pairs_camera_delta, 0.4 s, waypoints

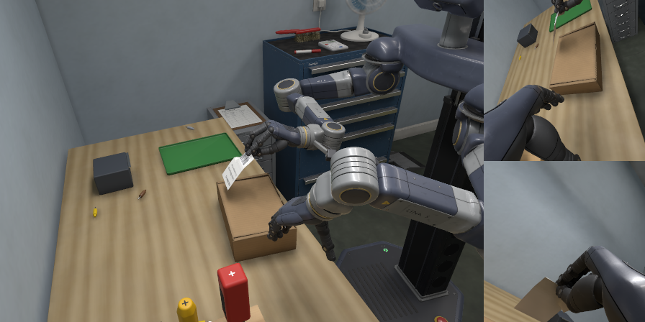R 24 -24 919, -83 54 11, -50 -66 -55, 0, tips 15 42 123, 21 50 126, 4 52 125, -12 42 119, -28 49 110. L 128 163 698, 15 86 49, 69 27 -67, 96, tips 15 12 123, 21 -105 124, 4 -107 125, -13 -106 122, -28 -102 104. Base. Camera 1480, -6 -84 -54

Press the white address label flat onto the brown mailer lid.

R: position x=+13 y=+40 z=-40 rotation rx=-0.1 ry=-0.1 rz=+0.0 thumb thumb_x=+4 thumb_y=+33 thumb_z=-19 index index_x=-3 index_y=-27 index_z=-15 middle middle_x=+1 middle_y=-11 middle_z=-7 little little_x=+0 little_y=+0 little_z=+0 | L: position x=-79 y=-11 z=+61 rotation rx=+0.4 ry=+25.2 rz=+11.6 thumb thumb_x=+0 thumb_y=+0 thumb_z=+0 index index_x=+0 index_y=-1 index_z=+0 middle middle_x=+0 middle_y=+0 middle_z=+0 ring ring_x=+0 ring_y=+0 ring_z=+0 little little_x=-1 little_y=-3 little_z=-2 | base forward=+0 left=+0 turn_left=+0.0
